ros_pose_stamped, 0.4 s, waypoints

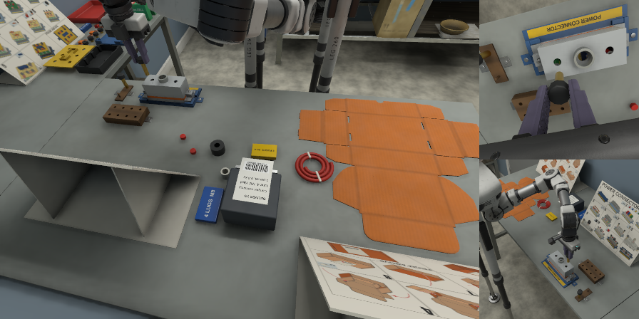R 397 -450 158, 1 -1 -100, 2 100 -1, 24. Base. Camera 996 -6 524, -57 -16 -81, -18 98 -7
pose: {position: {x: 0.3973, y: -0.4505, z: 0.1582}, orientation: {x: 0.012, y: 1.000, z: -0.005, w: 0.003}}
gripper: {position: 0.0240}
base: {forward: 0.0000, left: 0.0000, turn_left: 0.000}

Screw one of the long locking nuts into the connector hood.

pose: {position: {x: 0.3910, y: -0.3351, z: 0.1517}, orientation: {x: 0.014, y: 1.000, z: -0.001, w: 0.000}}
gripper: {position: 0.0000}
base: {forward: -0.0001, left: 0.0000, turn_left: 0.000}
